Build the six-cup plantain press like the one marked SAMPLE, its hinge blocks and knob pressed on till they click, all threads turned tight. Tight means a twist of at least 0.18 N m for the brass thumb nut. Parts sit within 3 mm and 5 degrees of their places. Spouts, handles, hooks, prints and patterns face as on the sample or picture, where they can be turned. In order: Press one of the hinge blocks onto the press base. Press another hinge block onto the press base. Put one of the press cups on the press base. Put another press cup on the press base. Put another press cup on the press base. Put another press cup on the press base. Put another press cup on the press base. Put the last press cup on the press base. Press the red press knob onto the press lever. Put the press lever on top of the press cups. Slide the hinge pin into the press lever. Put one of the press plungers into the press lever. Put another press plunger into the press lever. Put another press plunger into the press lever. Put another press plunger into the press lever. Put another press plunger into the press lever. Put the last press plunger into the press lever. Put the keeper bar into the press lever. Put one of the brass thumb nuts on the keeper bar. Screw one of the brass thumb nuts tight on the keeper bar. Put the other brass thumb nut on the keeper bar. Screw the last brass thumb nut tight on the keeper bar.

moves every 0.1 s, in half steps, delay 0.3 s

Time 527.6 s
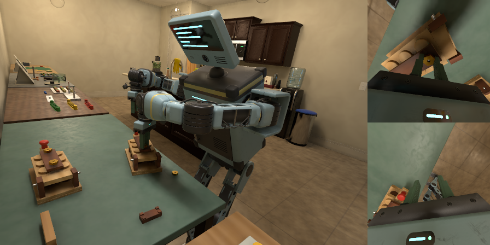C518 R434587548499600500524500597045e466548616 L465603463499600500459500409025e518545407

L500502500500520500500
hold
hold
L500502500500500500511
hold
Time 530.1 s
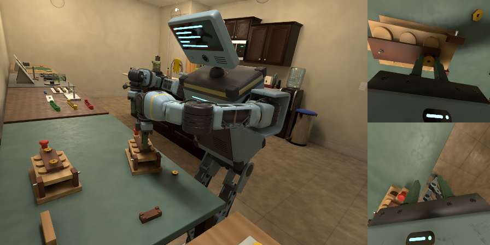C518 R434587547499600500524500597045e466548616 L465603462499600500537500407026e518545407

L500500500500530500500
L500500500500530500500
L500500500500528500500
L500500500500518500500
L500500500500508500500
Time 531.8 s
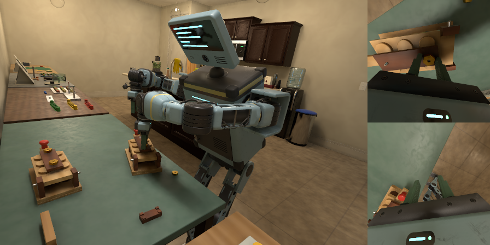C518 R434587547499600500525500597045e466548616 L465603463499600500505500400034e518545407

R517510401 L555472443500482498500e544478438
R519512399500498500500 L569486430500478498500e559484425
R521512401 L575494424500474500500
R525510402 L575496424500474500500
R533512405498498500500e442484408 L573496424500476498500
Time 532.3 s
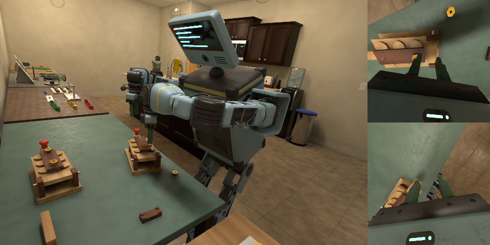C518 R437587528500600500524500597045e450544604 L473592455499600500513500401034e525539398

R537512405e449482401 L573494424500476498500
R542512407500498500500 L575494424500474500500
R548512412500498500500 L575496424500474498500
R554510414498498500500 L573494424500476498500
R558512417498498500500e480492392 L575496426500476498500
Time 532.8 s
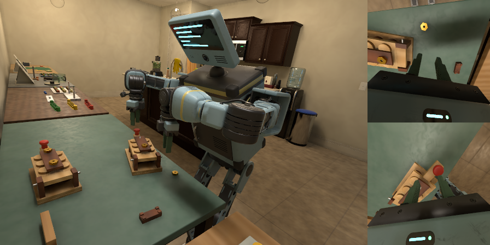C518 R446591499500600500522500598045e433539578 L496591433499600500539501408034e546537379

R563512421e488492390 L575496424500476500500e613496470
R567512426500498500500e496496389 L575494424500476500500
R573512428e504498390 L575494424500474498500
R574512432498498500500e511498395 L573494424498474498500
R578510437498498500500 L573494426498476500500
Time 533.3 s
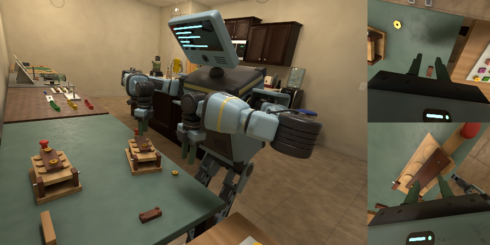C518 R463594476500600500520500598045e426538547 L516589412499600500559501420034e576538367

R582512441 L573496426500476500500
R585510443500498500500 L571496428500476500500
R585510445 L566496434500478498500
R583514451498498498500 L551496448500484498500
R576520457498498498500 L533496465500488500500
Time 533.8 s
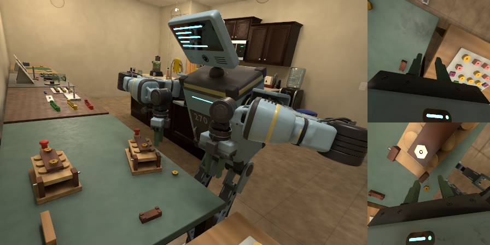C518 R485597458500600500519500598045e430538517 L537588391499600500577501436034e607540367

R553536469500498500500e535514443 L516498483
R530552483
R510564495
R500564500
R498556500
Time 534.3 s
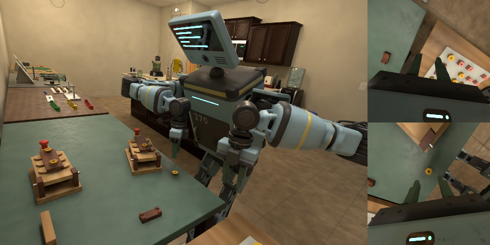C518 R505604447501600500517500599045e442541495 L548587381499600501584501446034e624542372

R500542500
R502522500
hold
hold
R500518502
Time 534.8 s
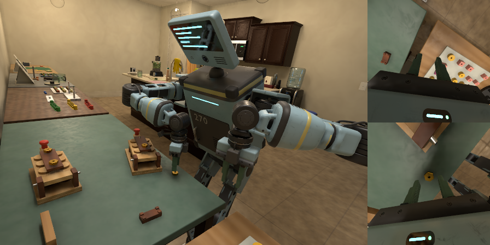C518 R506619447501600500517500599045e443550493 L548587381499600500584501445034e623542372

R500534500
R500536500
R500530500
R500518500
R500506500
